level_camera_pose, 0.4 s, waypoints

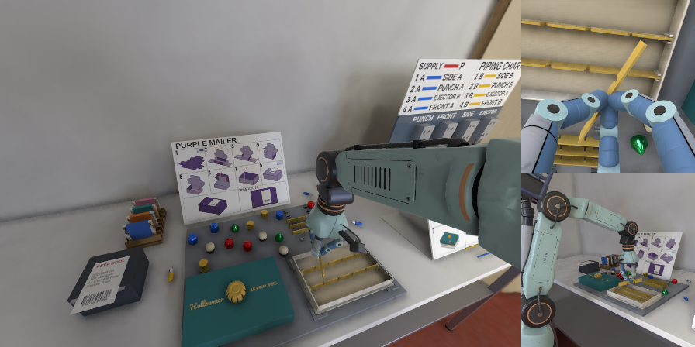R 157 430 323, 0 100 0, -99 0 12, 0, tips 0 -8 147, 6 4 146, -5 4 146. Base. Camera 1367, 0 51 86, 100 0 0
R539608331500600500401500512000t500500500i500500500m500500500 B500500500

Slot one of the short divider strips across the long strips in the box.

R538608324500600499402500483010t500517491i483488487m517486487
